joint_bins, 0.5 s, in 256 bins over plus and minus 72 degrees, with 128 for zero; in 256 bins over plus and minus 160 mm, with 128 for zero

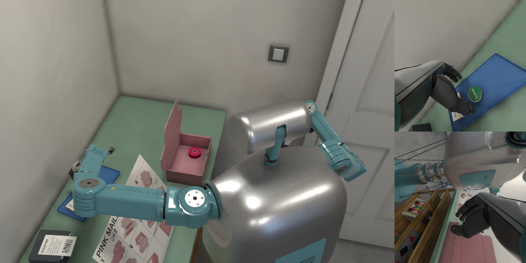R joints 17 45 3 112 112 -101 -110, 361 -243 972, 32 55 -77, -72 67 18, 22, tips 15 28 124, 21 66 125, 4 65 125. L joints 104 65 -119 85 60 -56 78, 546 499 909, -5 -5 -100, -73 -68 7, 74, tips 15 -2 124, 21 -91 125, 4 -92 125. Torso joints 309. Base. Camera -505 495 2085, 66 -30 -68, -40 -91 1

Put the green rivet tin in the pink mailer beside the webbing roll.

128 128 128 128 128 128 128 60 128 128 128 128 128 128 128 128 128 112 122 128 119 121 140 137 144 128 122 128 128 135 128 128 134 128 128 128 128 128
